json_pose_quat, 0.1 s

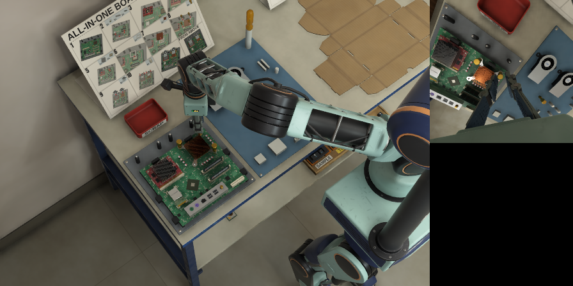R 512 237 86, 2 -1 -100, 76 -64 2, 23. Base. Camera -184 678 1521, 38 -27 -88, -61 -80 -2
{"arm": {"position": [0.512, 0.237, 0.086], "rotation": [0.008, 0.907, 0.422, 0.005], "gripper": 0.023}, "base": [0.000, 0.000, 0.000]}

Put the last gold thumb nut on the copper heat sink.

{"arm": {"position": [0.513, 0.220, 0.101], "rotation": [0.010, 0.863, 0.505, 0.005]}}
